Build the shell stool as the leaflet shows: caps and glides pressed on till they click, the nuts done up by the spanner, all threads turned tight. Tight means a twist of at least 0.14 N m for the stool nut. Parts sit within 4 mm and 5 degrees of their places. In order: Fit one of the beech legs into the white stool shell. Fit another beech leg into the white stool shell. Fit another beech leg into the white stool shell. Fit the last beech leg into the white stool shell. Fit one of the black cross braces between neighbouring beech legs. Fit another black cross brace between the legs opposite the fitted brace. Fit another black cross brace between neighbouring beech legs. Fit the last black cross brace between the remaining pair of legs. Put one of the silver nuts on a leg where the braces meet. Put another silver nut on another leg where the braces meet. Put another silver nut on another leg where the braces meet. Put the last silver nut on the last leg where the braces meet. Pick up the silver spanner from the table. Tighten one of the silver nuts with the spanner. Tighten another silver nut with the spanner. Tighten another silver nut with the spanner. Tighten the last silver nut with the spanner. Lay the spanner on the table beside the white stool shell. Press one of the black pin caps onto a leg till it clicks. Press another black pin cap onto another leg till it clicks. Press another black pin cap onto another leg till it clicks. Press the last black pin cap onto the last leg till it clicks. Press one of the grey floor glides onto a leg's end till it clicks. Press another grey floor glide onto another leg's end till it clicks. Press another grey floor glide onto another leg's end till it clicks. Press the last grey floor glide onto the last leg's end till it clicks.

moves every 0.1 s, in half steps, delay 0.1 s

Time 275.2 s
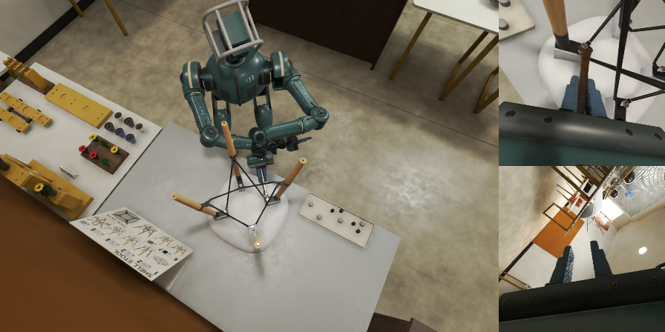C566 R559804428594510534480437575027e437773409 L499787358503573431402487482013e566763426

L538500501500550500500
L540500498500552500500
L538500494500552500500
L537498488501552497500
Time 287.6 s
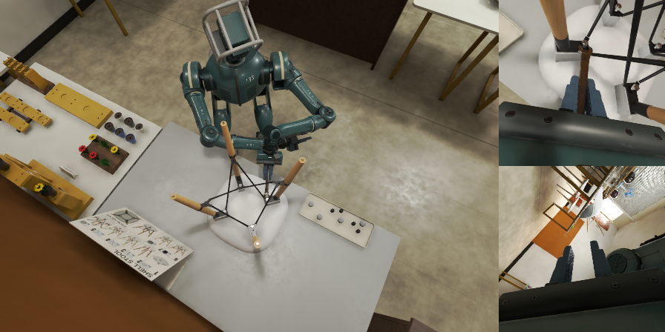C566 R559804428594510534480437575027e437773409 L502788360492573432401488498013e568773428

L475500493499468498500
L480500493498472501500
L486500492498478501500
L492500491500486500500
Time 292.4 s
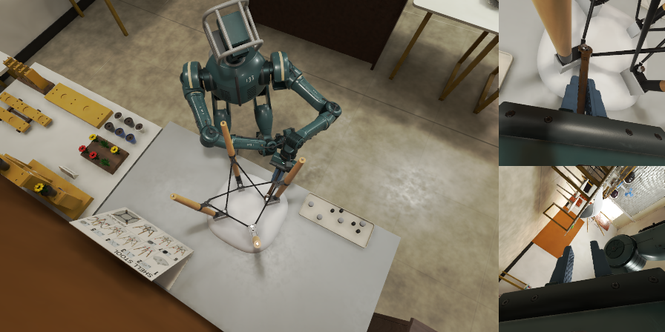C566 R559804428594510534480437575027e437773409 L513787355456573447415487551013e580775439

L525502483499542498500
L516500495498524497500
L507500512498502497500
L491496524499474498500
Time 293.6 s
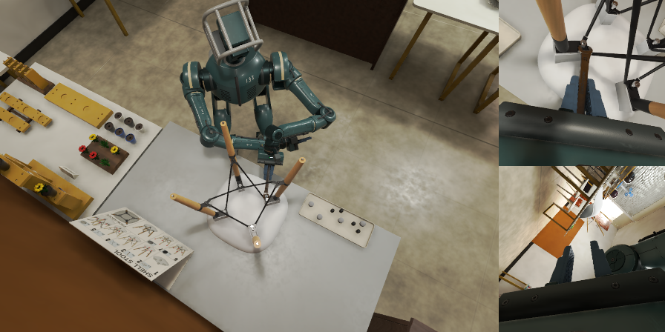C566 R559804428594510534480437575027e437773409 L503788360488572432401489506013e571775431

L500498500
hold
hold
hold
L488500500499490498500
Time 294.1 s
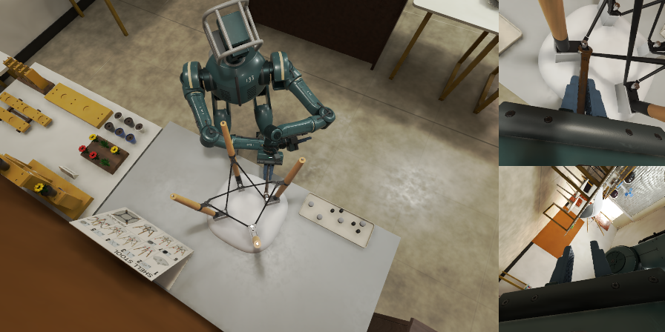C566 R559804428594510534480437575027e437773409 L503788360488572432401488505013e571775431

L478500499499478498500
L475500496500470500500
L475500493500468500500
L477500492498470501500
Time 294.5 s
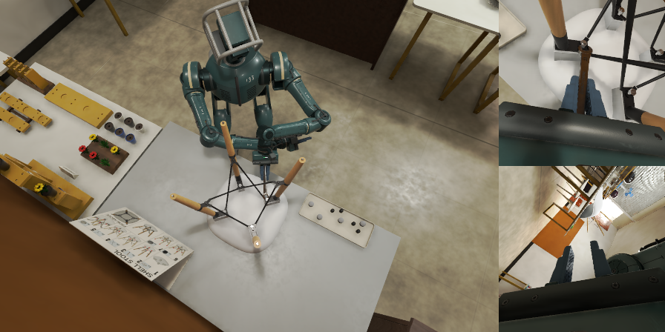C566 R559804428594510534480437575027e437773409 L499788360501572431401489487013e561774425

L482500492498474501500e462484478
L491502492498484501500e481478488
L500500493e498482497
L510500497500508500500
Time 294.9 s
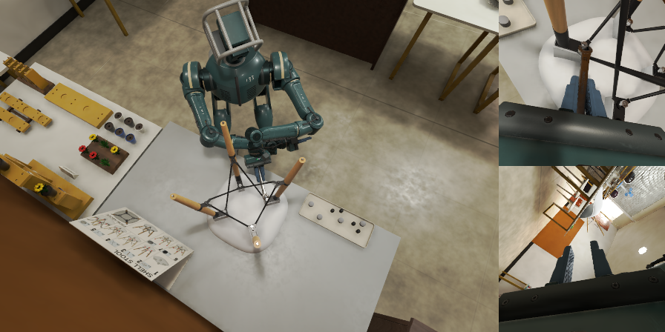C566 R559804428594510534480437575027e437773409 L496788358512572432405489471013e556770422

L519498501500520500500
L528498505501534502500
L534498503500544500500
L539500500500550500500
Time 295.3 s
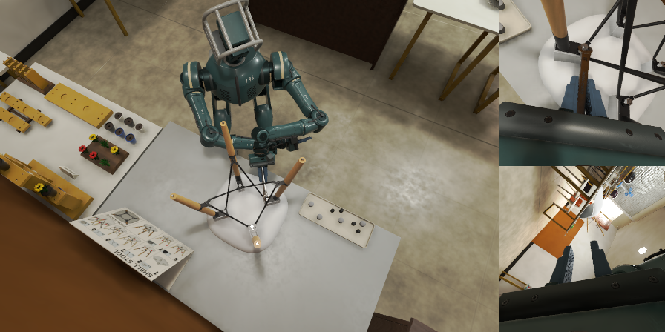C566 R559804428594510534480437575027e437773409 L501788358497572431401487491013e568772429

L539498496501552497500e556510546
L540500493499552498500
L537500488499552498500
L536500486499552498500
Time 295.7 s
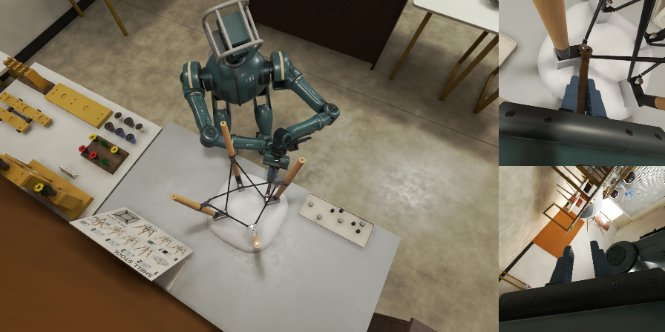C566 R559804428594510534480437575027e437773409 L509788357469572438406487532013e580774438

L532502484498550497500
L530502480498550497500
L526502481499546498500
L518500495499526498500
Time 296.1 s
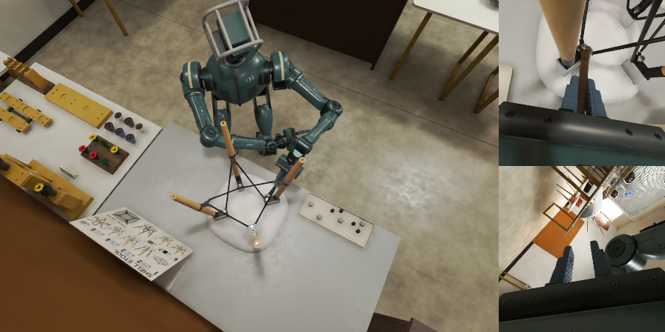C566 R559804428594510534480437575027e437773409 L516788353447572455426487567013e580774438

L507500512498502497500
L492496526498474497500
L476498530499452498500
L460498527500438500500e494514497
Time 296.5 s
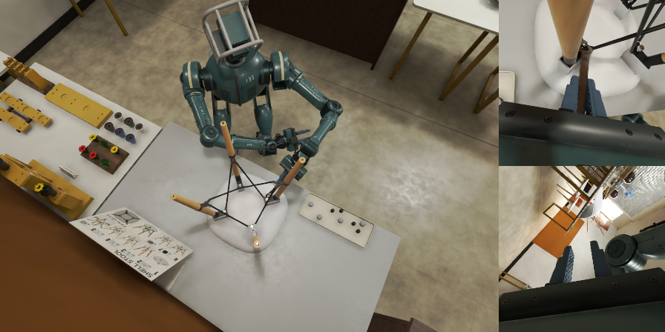C566 R559804428594510534480437575027e437773409 L516787356452573451422489561013e583773442

L448498523500430500500e470516471
L447500512500430500500e453506453
L454500504498438501500
L472502500498462501500
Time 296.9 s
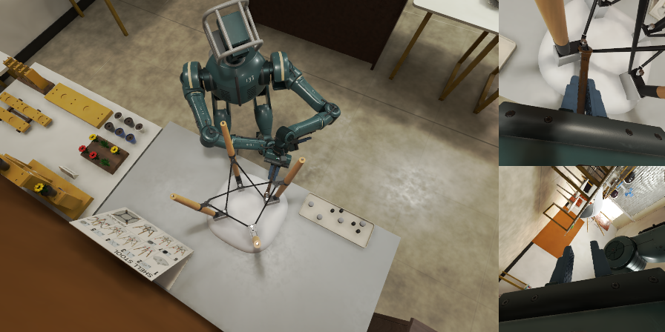C566 R559804428594510534480437575027e437773409 L506787360481572434402489517013e573775433

hold
hold
hold
L490500499500490500500
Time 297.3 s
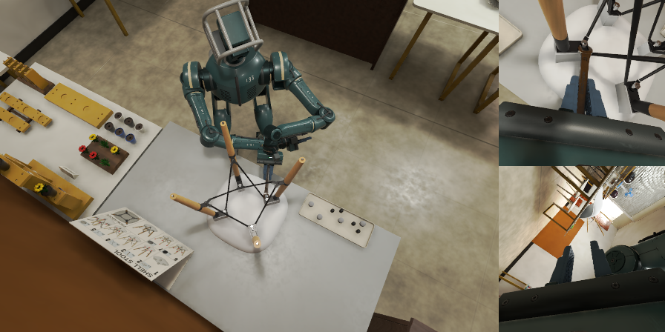C566 R559804428594510534480437575027e437773409 L503788360488572432401489506013e571775431

L481498499500480500500
L476498498500472500500
L475500493500468500500
L479500491500470500500
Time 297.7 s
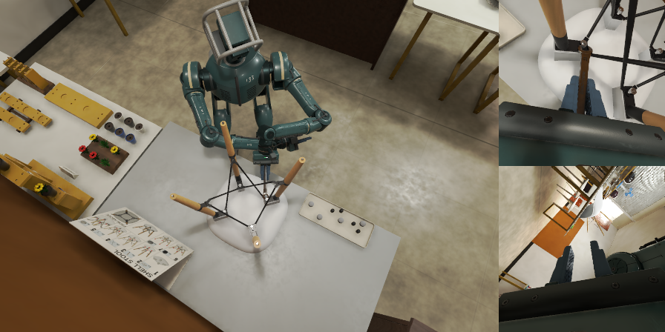C566 R559804428594510534480437575027e437773409 L499788360500572431401489489013e562774425

L482500492498474501500
L492500493498484501500e477492488
L500500493500494500500e498488497
L510500497500508500500e517490506
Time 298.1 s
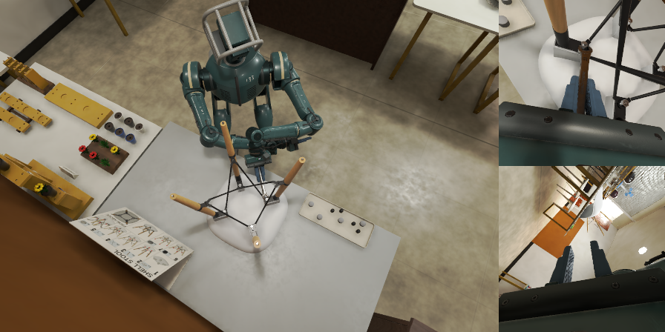C566 R559804428594510534480437575027e437773409 L497788358511572431405488472013e556772422

L518500499500520500500
L527498503500534500500
L534498503501544502500
L538498501502550499500
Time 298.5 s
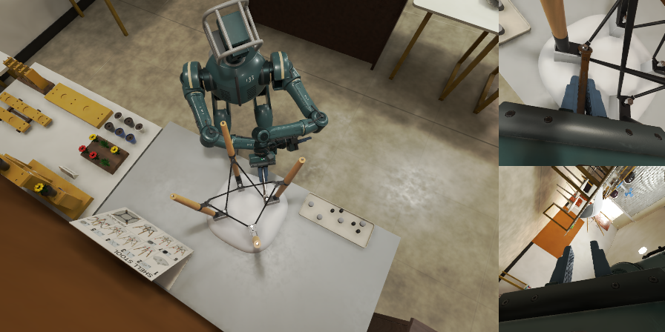C566 R559804428594510534480437575027e437773409 L501788358497572431401488492013e568773429

L538500499499550498500
L538500494499550498500
L538500490499552498500
L537500484499552498500
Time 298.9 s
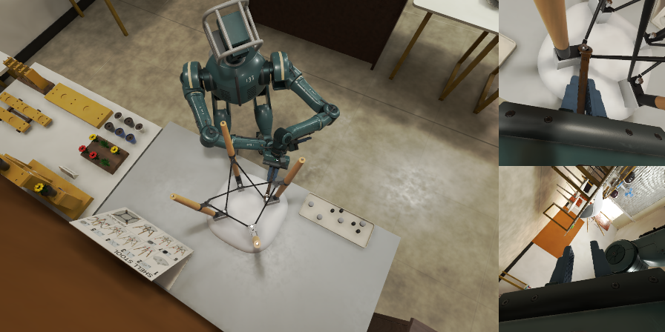C566 R559804428594510534480437575027e437773409 L509788357469572438406487532013e580774438

L533502481499550498500
L528502481498548497500
L524502482498544497500
L518500495499526498500
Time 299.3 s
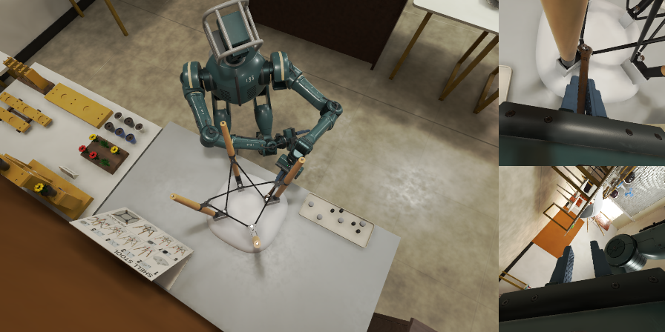C566 R559804428594510534480437575027e437773409 L516788353447572455426487566013e580774438

L509500511499502498500
L493496525499474498500
L474498531499452498500
L457498529499436498500e497508499
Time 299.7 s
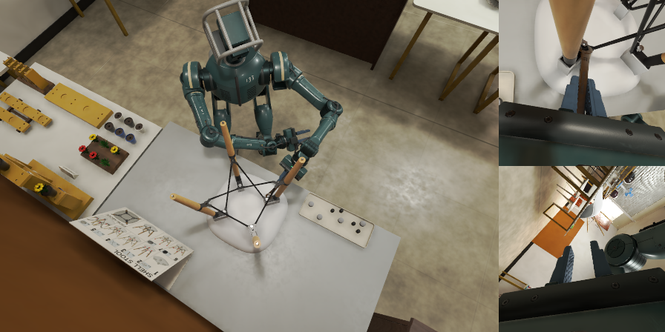C566 R559804428594510534480437575027e437773409 L516787356451573451422489561013e583774442

L448498523500430500500e470514471
L450498513500432500500e453508453
L456502504498440501500
L471500498498462501500
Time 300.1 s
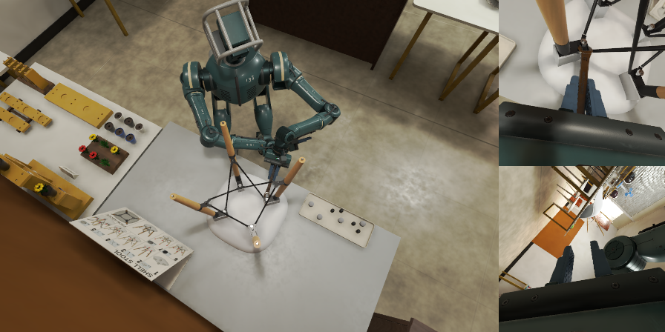C566 R559804428594510534480437575027e437773409 L506787361481572434402489517013e573776433

L492500498
hold
L500500500500500500500
hold
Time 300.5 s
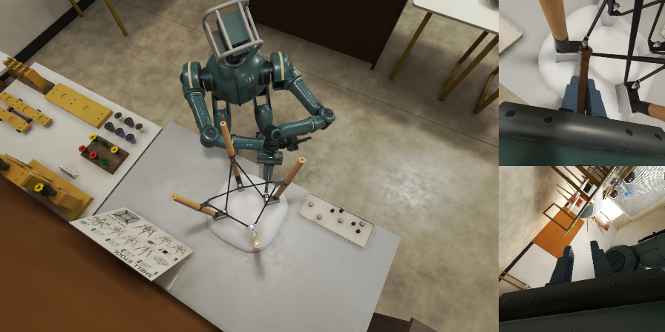C566 R559804428594510534480437575027e437773409 L503788360488572432401488506013e571776431

hold
L493500500500494500500
L486500499500486500500
L480500498500476500500
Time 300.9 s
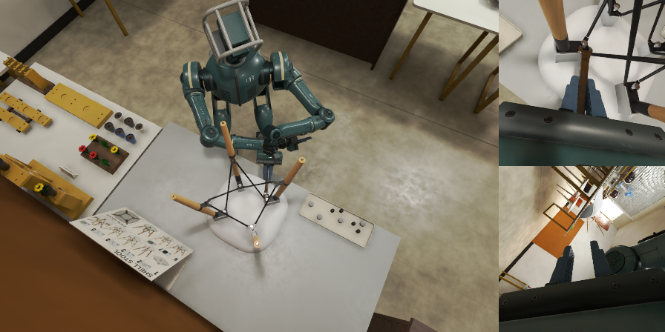C566 R559804428594510534480437575027e437773409 L502788360490572431401489502013e569775429

L476500495500470500500
L477500492500470500500
L482498492500474500500
L489500493498482501500
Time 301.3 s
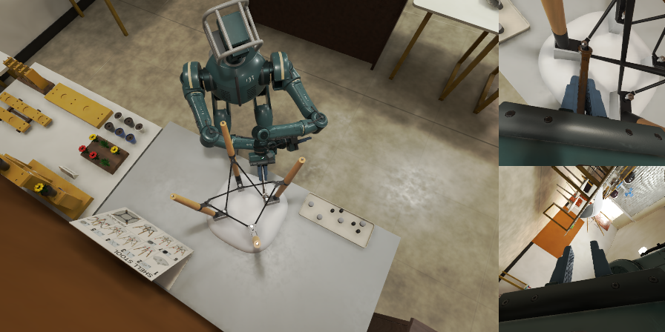C566 R559804428594510534480437575027e437773409 L498788359506572431403489480013e558774423

L499502494
L507500496500506500500
L516498500500518500500
L526498501501532502500
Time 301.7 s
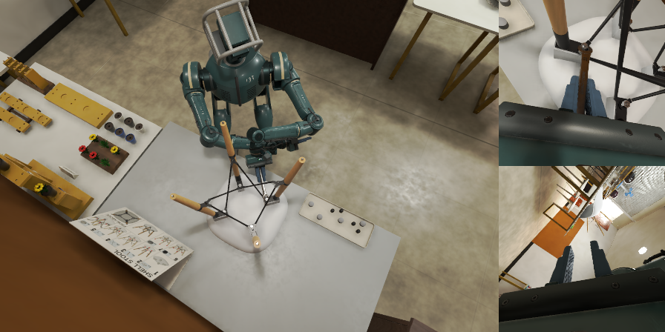C566 R559804428594510534480437575027e437773409 L498788358508572431403489478013e560774424

L534498503501544502500
L538500501500550500500
L537500497501550497500
L537500492501550497500
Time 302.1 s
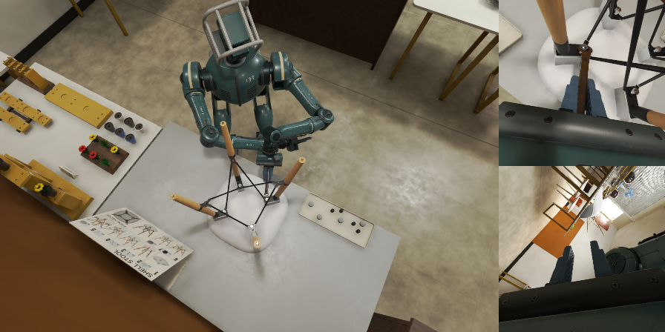C566 R559804428594510534480437575027e437773409 L505788358482572433402488513013e575776434

L535500489499550498500
L533500486499550498500
L532500484499550498500
L528502481499548498500
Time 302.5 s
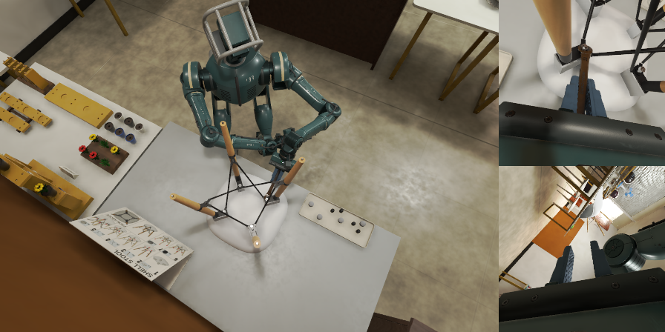C566 R559804428594510534480437575027e437773409 L513787355457573446415487551013e580776439

L525504483497544499500
L516502495496526498500
L509500511498504497500
L494496522499478498500
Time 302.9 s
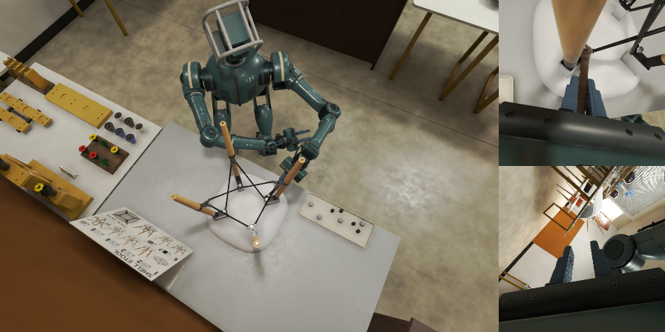C566 R559804428594510534480437575027e437773409 L517788353445572458430489571013e580776439

L475496528502454499500
L460498530502438499500e500498500
L451498523499430498500e477502476
L450500513500432500500
